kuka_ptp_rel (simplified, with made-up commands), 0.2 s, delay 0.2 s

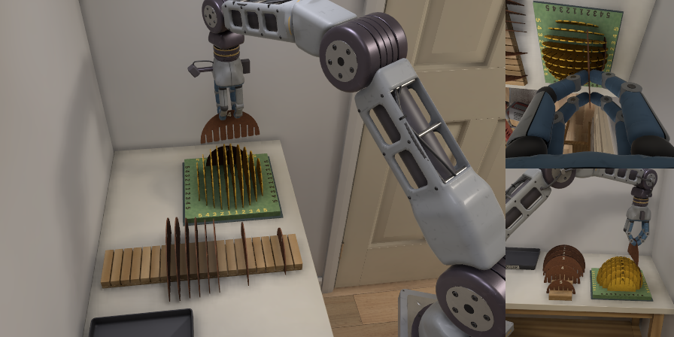R joints 38 43 60 0 77 25, 847 -423 207, -1 1 -100, 45 -89 -2, 0, tips 18 -7 146, 18 6 146, -18 6 146, -18 -7 146. Torso joints 352. Base. Camera 566 536 854, 17 -75 -64, -97 -23 0

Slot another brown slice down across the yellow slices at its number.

PTP_REL {A1 -0.04, A2 0.31, A3 -0.29, A4 -0.08, A5 0.02, A6 0.34}
